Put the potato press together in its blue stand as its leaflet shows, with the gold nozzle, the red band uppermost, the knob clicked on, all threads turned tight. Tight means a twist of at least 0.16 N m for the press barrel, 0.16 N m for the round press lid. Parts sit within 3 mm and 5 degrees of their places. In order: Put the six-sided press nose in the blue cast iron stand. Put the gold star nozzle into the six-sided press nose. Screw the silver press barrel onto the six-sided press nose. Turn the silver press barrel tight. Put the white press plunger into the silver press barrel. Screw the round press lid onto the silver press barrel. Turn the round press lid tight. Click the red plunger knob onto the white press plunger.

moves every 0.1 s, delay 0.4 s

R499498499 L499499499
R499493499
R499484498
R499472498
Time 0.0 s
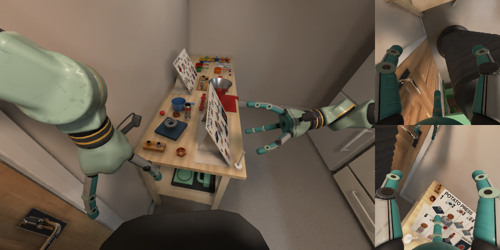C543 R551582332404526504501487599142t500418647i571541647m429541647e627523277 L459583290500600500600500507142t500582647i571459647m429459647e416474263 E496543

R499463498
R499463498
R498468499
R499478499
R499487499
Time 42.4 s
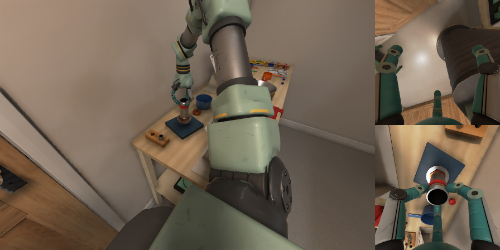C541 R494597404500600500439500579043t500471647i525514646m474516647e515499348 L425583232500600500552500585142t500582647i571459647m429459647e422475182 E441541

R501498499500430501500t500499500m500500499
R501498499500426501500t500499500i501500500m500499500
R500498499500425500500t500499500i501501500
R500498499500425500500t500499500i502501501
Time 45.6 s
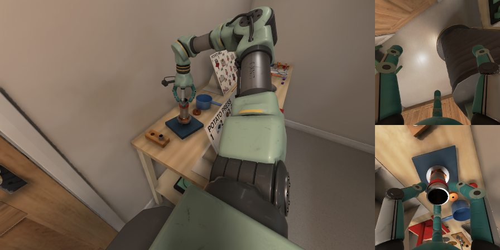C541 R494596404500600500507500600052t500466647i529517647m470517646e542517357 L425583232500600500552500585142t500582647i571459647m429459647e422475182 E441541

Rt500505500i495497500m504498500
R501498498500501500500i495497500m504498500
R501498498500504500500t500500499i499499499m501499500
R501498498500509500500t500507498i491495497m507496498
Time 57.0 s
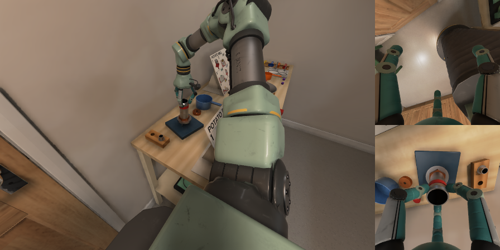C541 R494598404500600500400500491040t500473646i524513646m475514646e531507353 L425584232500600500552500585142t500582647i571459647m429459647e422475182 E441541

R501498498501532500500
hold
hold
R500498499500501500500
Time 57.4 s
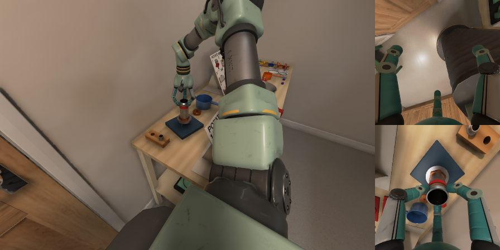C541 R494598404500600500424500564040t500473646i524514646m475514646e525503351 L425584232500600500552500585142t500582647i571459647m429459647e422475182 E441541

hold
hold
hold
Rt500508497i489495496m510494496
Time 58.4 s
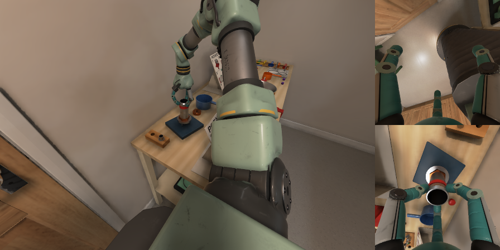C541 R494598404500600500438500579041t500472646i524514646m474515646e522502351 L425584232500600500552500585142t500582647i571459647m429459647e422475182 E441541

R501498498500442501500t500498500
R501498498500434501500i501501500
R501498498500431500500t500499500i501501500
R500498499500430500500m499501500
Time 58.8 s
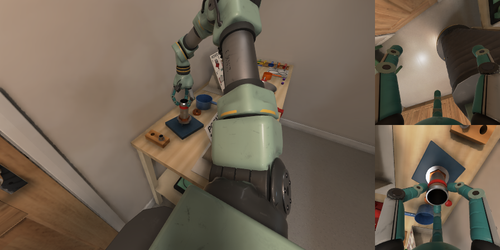C541 R494598404500600500426500568047t500469646i527515646m472516646e524503351 L425584232500600500552500585142t500582647i571459647m429459647e422475182 E441541

R500498499500430500500
R500498499500430500500
R501498498500430500500
R501498498500430500500
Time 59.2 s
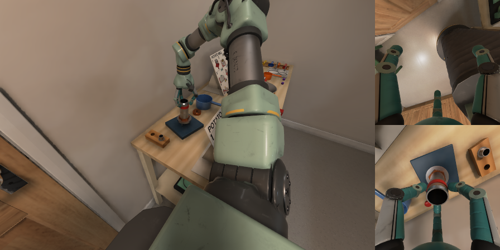C541 R494598404499600500400499506050t500467646i529516647m471516646e530505352 L425584232500600500552500585142t500582647i571459647m429459647e422475182 E441541

R500498498500430500500
R500499498500430500500
R500498499500432500500
R500498498500441500500
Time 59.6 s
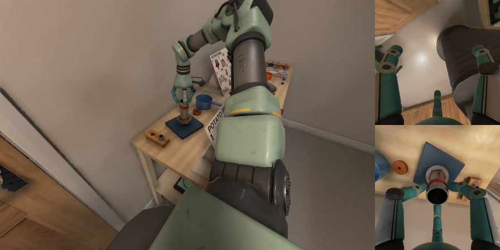C541 R494597405500600500425500433051t500467646i529517647m470517646e534509354 L425584232500600500552500585142t500582647i571459647m429459647e422475182 E441541

R501498499500453500500
R501498498500471501500
R501499498500485500500
hold
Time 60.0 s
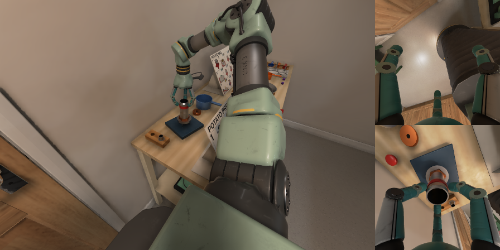C541 R494597404500600499494499400051t500467646i529517647m470517646e537512355 L425584232500600500552500585142t500582647i571459647m429459647e422475182 E441541

hold
hold
hold
Rt500504500i496498500m504498500
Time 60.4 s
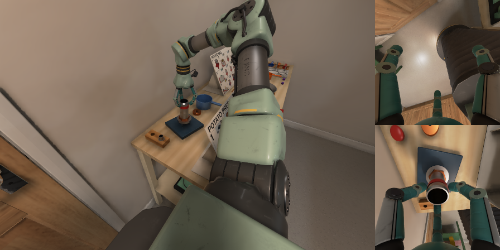C541 R494597404500600499535499406051t500467646i529517647m470517646e538513356 L425584232500600500552500585142t500582647i571459647m429459647e422475182 E441541

hold
R500498499500501501500t500504500i496498500
Rt500504500i496498500m504498500
R500498498500504500500t500499500i499499500
R501498498500509500500t500501500m499500500
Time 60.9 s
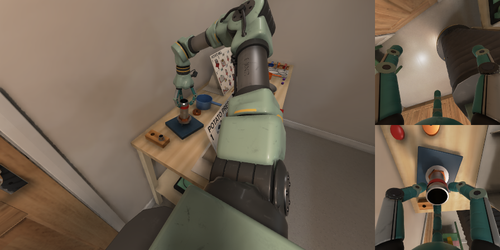C541 R494598404501600499536499407050t500467646i529516647m471517646e538513356 L425584232500600500552500585142t500582647i571459647m429459647e422475182 E441541

R501498498500522500500t500506498i491495497m507496498e498501501
R501498499501536500500t500514495i483491493m514491494
R500498498501550500500t500517493i478489489m520488490
R500498498501558500500i479489490
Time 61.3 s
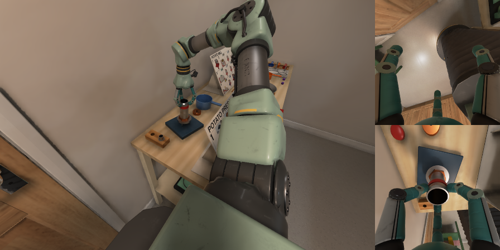C541 R494598405500600499535499406043t500471647i526515647m475515647e538513356 L425584232500600500552500585142t500582647i571459647m429459647e422475182 E441541

R500498498500562500500
R500498498500561500500m519489491
R500498499500553500500
R500498499500544500500
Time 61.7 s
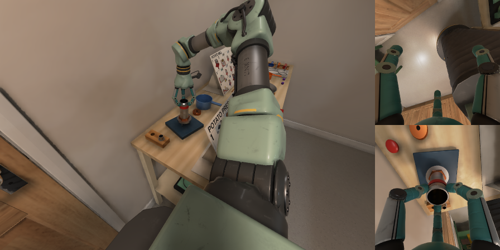C541 R494598404500600500503500400040t500472646i524513646m476514646e538512355 L425584232500600500552500585142t500582647i571459647m429459647e422475182 E441541

R501497499500534500500
R501497498500528500500
R501498498500524500500
R500498498500523500500
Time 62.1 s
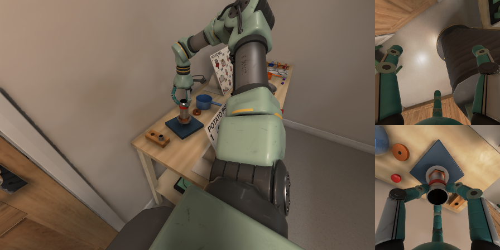C541 R494598404500600500440500420040t500472646i524513646m476514646e535510354 L425584232500600500552500585142t500582647i571459647m429459647e422475182 E441541

R500498498501523500500
R500497498501523500500i479491490m519488491
R501497498500523500500e496500500
R501497499500523500500
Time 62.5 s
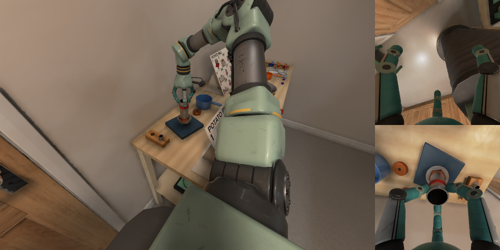C541 R494598404500600499416499446040t500472646i524513646m476514646e534508354 L425584232500600500552500585142t500582647i571459647m429459647e422475182 E441541

R501498499500524500500
R500497498500524500500
R500498498500524500500
R500498498500523500500
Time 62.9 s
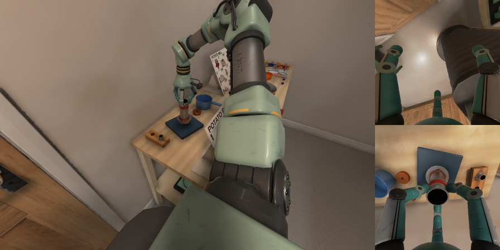C541 R494598404500600500405500469040t500472646i524513646m476514646e532507353 L425584232500600500552500585142t500582647i571459647m429459647e422475182 E441541

R500498498500524500500
R501497498500523500500i477493490m517486491
R500497498500519500500
R501497498500514500500
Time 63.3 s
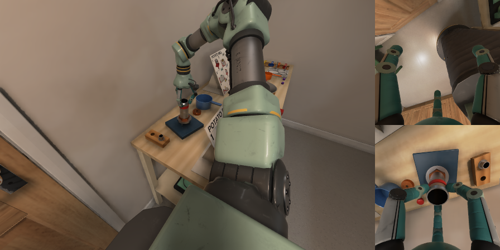C541 R494597404500600500400500495040t500472646i525513646m476515646e531506353 L425583232500600500552500585142t500582647i571459647m429459647e422475182 E441541

R500497498500511500500i476495490m516485491
R501498498500498500500
Ri475496490m514483491
hold
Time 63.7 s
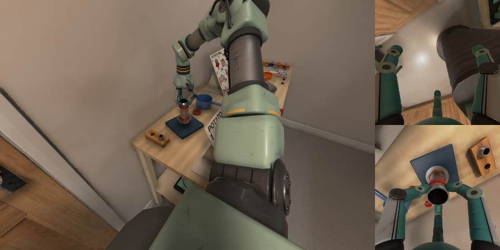C541 R494598404500600500402500519040t500473646i526512646m477516646e529505352 L425583232500600500552500585142t500582647i571459647m429459647e422475182 E441541

hold
hold
Rt500511497i483495494m512490495
R500498499500502500500t500503499i495499499m503496499
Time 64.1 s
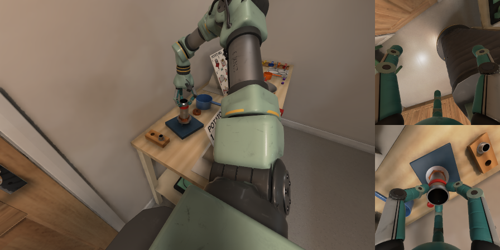C541 R494598404500600500402500521040t500473646i526512646m478516646e529505352 L425583232500600500552500585142t500582647i571459647m429459647e422475182 E441541

Rt500499500i501500500m499500500
R500496498t500498500i502501500m498501500
R500488498t500497500i502502500m497501500
R501477498501500500500
R501462498504500501500
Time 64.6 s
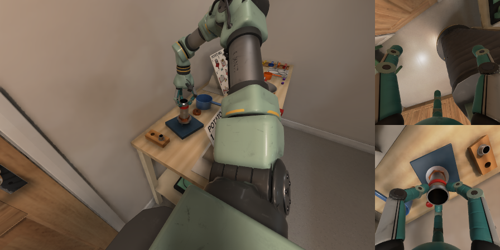C541 R494597404500600500402500520041t500472646i527513647m477516646e529505352 L425583232500600500552500585142t500582647i571459647m429459647e422475182 E441541

R501450497508500502500i501501500
R501441496514500503500t500499500i501502500m498500500e523471474
R501437496520500504500t500498500i500502500e537474471
R501437496525500505500m498500500e547480470
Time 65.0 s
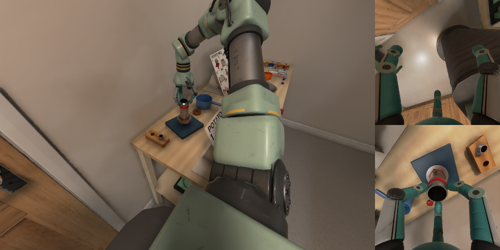C541 R494594404500600500402500521047t500469646i529514647m474517646e529504351 L425583232500600500552500585142t500582647i571459647m429459647e422475182 E441541

R501438496526500506500i500501500e548486472
R501442497523500505500e541492478
R500448497518500504500m499500501e532498485
R500459498511500502500e520502493
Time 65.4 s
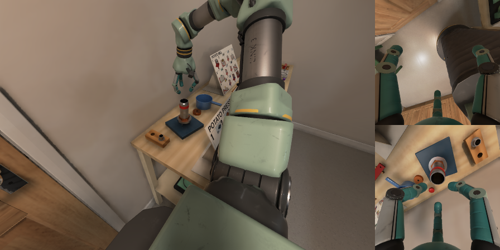C541 R494576404496599516402493520050t500467646i529516647m472517646e536495344 L425583232500600500552500585142t500582647i571459647m429459647e422475182 E441541

R500470498506500501500e510502496
R500482499m500499500
hold
hold
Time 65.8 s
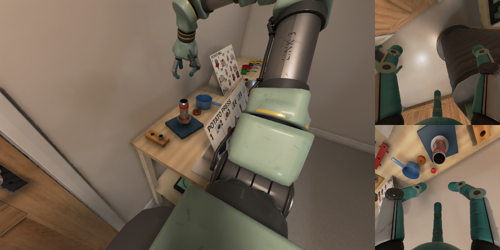C541 R494558405491591540403483517051t500467646i529516647m471518647e550491335 L425583233500600500552500585142t500582647i571459647m429459647e422475182 E441541

hold
hold
B498503497
R500498498 B494511487
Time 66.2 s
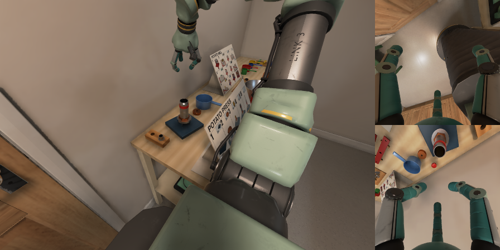C541 R494552405490590543403482517052t500467646i529516647m471517647e553491334 L425583233500600500552500585142t500582647i571459647m429459647e422475182 E441541

B487523472
B481536456
B476547444
B473556435
B470560430
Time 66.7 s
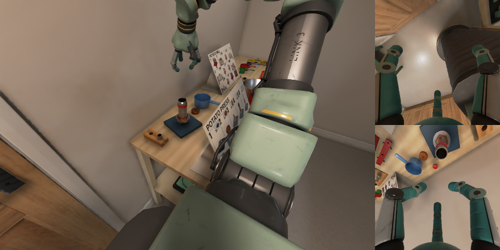C542 R494553404491590542403482517051t500467646i529517647m471517647e552491334 L425583232500600499552501585142t500582647i571459647m429459647e423475180 E441541

B470560429
R499501502 B472557432
B475551439
B478543449
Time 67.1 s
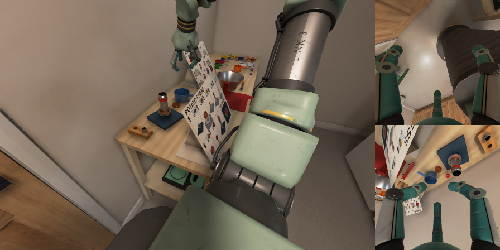C541 R494551404490590543403482517051t500467646i529517647m471517647e550491337 L424583232500600500552500585142t500582647i571459647m429459647e423475182 E441541

B483531462
B490519477
hold
hold
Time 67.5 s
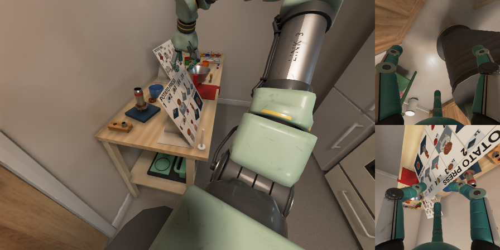C541 R494551405490590543403482517051t500467646i529517647m471517647e550492339 L424583233500600500552500585142t500582647i571459647m429459647e422475184 E441541

hold
hold
hold
hold
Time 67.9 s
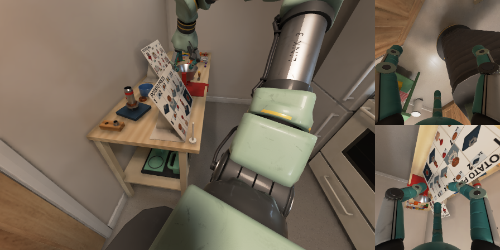C541 R494551405490590543403482517051t500467646i529517647m471517647e553492336 L424583233500600500552500585142t500582647i571459647m429459647e421475184 E441541

hold
hold
hold
hold
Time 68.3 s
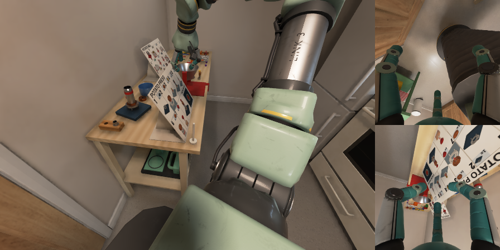C541 R494552404490590542403482517051t500467646i529517647m471517647e553491334 L425583232500600500552500585142t500582647i571459647m429459647e422475182 E441541

hold
hold
R503502490499497499500t500502501i497498500m504498500
R506509483498494497500t500511501i489494500m511494500
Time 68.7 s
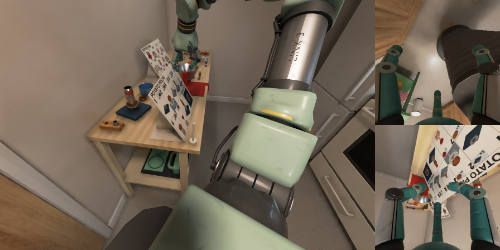C541 R494552405491590542403482517051t500467646i529517647m471517647e553491334 L425583233500600500552500585142t500582647i571459647m429459647e422475182 E441541

R510519471496487493500t500511500m511494500
R513527462495480490500t500503499i497498499m504498499
R516535454494472487500t500508497i490494496m510494496
R517540452494466485500t500503499i496498498m504498498
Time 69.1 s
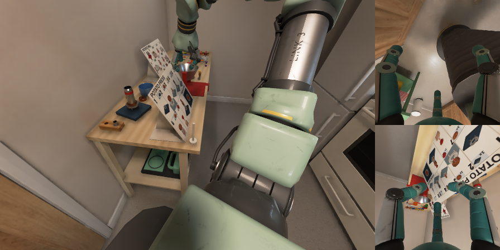C541 R494552404490590542403482516048t500468647i528516647m472516647e553491334 L425583232500600500552500585142t500582647i571459647m429459647e422475182 E441541

R516544452495463484500t500509497i489494496m511494496
R515547455496461484500t500511496i486492493m514492493
R513550460497462485500t500513494i484491491m516491491
R512553465498465486500t500495502i505503503m495503503
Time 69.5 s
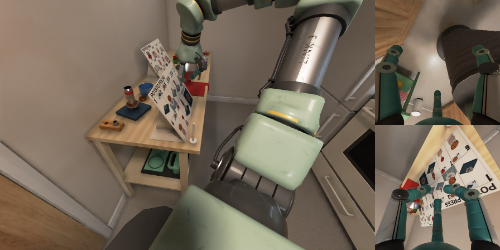C541 R498562392492593535400493494025t500478645i518510645m483510645e559493332 L425583233500600500552500585142t500582647i571459647m429459647e422475182 E441541

R509550474499471489500t500490505i511508507m488507507
R506545481500478491500
R503535489500486495500i506504503
R502525493501492497500
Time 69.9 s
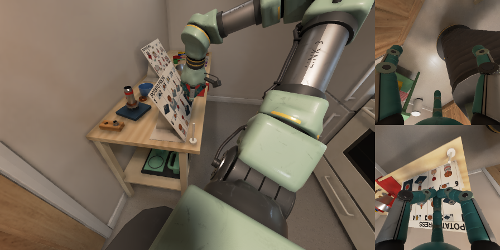C541 R503578378495596528412509453000t500490641i506502640m494503640e565496331 L425583233500600500552500585142t500582647i571459647m429459647e422475182 E441541

R501514497m499501500
hold
hold
R500498498500500500500
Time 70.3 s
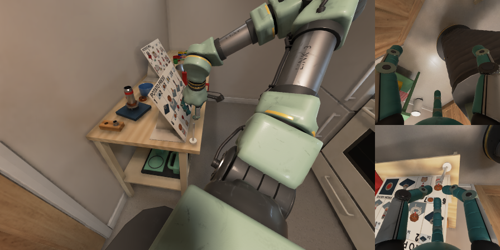C541 R505592372497596527428517433024t500479646i517510647m483510647e564500336 L425583233500600500552500585142t500582647i571459647m429459647e422475182 E441541

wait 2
R501505500
R502511501
R503519501
R503523501
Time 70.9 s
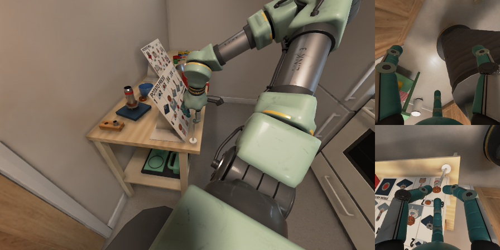C541 R505595372497596527429518431025t500479646i517510647m482510647e564501337 L425583233500600500552500585142t500582647i571459647m429459647e422475182 E441541

R503525500
R502524499
R501520498
R500516498
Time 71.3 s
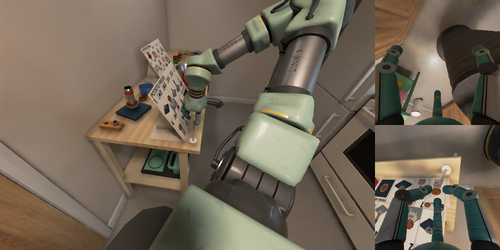C541 R505599373497596527429518431025t500479646i517510647m482510647e563503339 L425583233500600500552500585142t500582647i571459647m429459647e422475182 E441541

hold
hold
hold
R501499499
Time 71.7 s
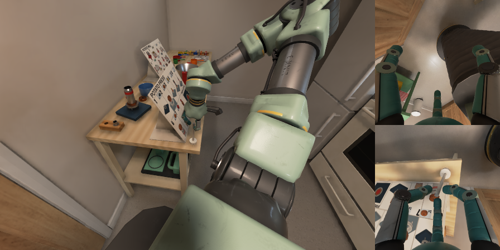C541 R506607373497596527429518431025t500479646i518510647m482510647e563508343 L425583233500600500552500585142t500582647i571459647m429459647e422475182 E441541

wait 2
Rt500505500i496497500m504497500
hold
Rt500505500i496497500m505497500
Rt500505500i495497500m505497500
Rt500505500i495498500m505498500
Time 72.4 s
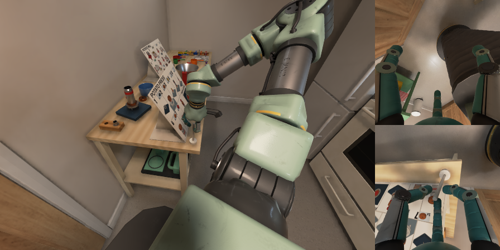C541 R506609373497596527429518431025t500479646i518510647m482510647e563510345 L425583233500600500552500585142t500582647i571459647m429459647e422475182 E441541

Rt500505500i495497500m505497500
Rt500505500i495497500m505497500
Rt500499500i495497500m501500500
Rt500506497i492496496m509495495
